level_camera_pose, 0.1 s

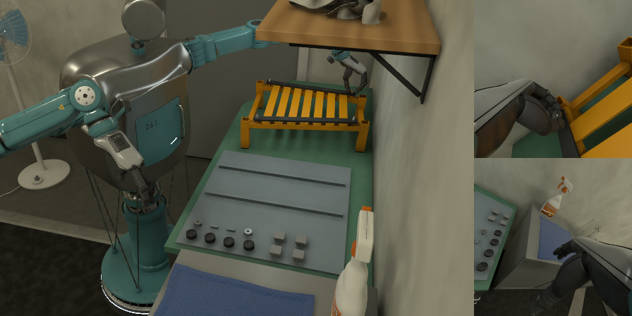R -238 589 740, 0 100 0, 69 0 -73, 96, tips 15 -12 123, 21 106 124, 4 106 125. L 454 710 1505, 0 100 0, -99 0 16, 16, tips 15 -30 124, 24 -61 125, 7 -62 125. Base. Camera 852, 0 57 82, 100 1 0
R440647435500600500569500427096t500500500i500500500m500500500 L614677626500600500401500516016t500500500i500500500m500500500 B500500500

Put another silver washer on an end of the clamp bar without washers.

R441647435 L614678626500600500401500516021t500502500i500498500m500498500
